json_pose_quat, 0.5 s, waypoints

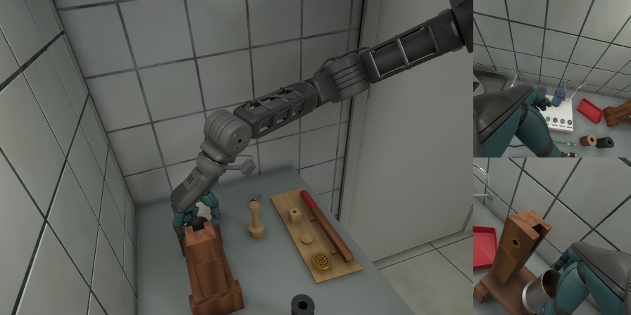R 707 -269 172, 0 -1 -100, 98 18 -1, 39, tips 15 10 124, 15 83 126, 6 43 74, -10 40 65. L 526 249 382, -10 -67 -74, -88 -29 38, 96, tips 15 12 123, 21 -106 124, 4 -106 125, -13 -107 122. Base. Camera 713 205 648, -19 -81 -55, -95 29 -10
{"right": {"position": [0.707, -0.269, 0.172], "rotation": [0.001, 0.641, 0.768, -0.004], "gripper": 0.039, "thumb": [0.015, 0.010, 0.124], "index": [0.015, 0.083, 0.126], "middle": [0.006, 0.043, 0.074], "ring": [-0.010, 0.040, 0.065]}, "left": {"position": [0.526, 0.249, 0.382], "rotation": [0.331, 0.791, -0.493, 0.144], "gripper": 0.096, "thumb": [0.015, 0.012, 0.123], "index": [0.021, -0.106, 0.124], "middle": [0.004, -0.106, 0.125], "ring": [-0.013, -0.107, 0.122]}, "base": [0.000, 0.000, 0.000]}

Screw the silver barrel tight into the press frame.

{"right": {"position": [0.709, -0.269, 0.173], "rotation": [-0.002, 0.310, 0.951, 0.000], "gripper": 0.031, "thumb": [0.015, 0.015, 0.124], "index": [0.015, 0.078, 0.125], "middle": [0.006, 0.043, 0.073], "ring": [-0.010, 0.040, 0.066]}, "left": {"rotation": [0.331, 0.792, -0.493, 0.144]}}
